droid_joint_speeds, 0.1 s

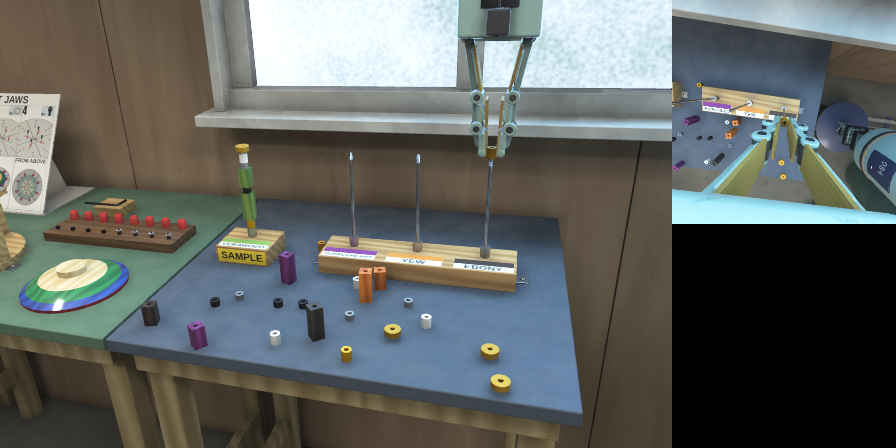R joints 21 22 123 0 35 70, 580 -212 249, 0 0 -100, -100 1 0, 15. Torso joints 156. Base. Camera 562 721 515, 27 -87 -41, -96 -28 -5

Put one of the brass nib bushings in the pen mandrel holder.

[0.00, 0.04, 0.01, 0.00, -0.04, 0.00, 0.95, 0.000, 0.000, 0.000, 0.00]
